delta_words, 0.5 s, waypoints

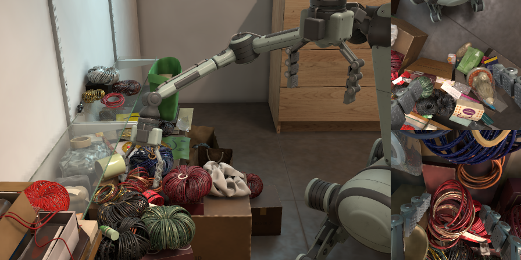R -183 699 1168, -16 89 -42, 97 7 -23, 87. L 234 313 836, 0 100 0, 67 0 -74, 116. Camera 1089, -1 42 91, 100 3 0

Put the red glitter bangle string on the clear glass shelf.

R left 2 down 2 near 2 tipaway 0 close 40 L right 0
